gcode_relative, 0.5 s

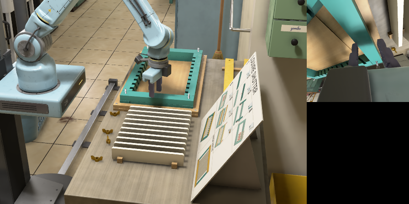R 543 -76 74, 0 0 -100, -33 -95 0, 42. Base. Camera 752 -1459 773, -14 87 -47, 99 16 0

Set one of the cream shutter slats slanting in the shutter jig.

G91 G1 X7.5 Y-28.4 Z4.9 A0.3 B0.3 C-55.9 S20.4
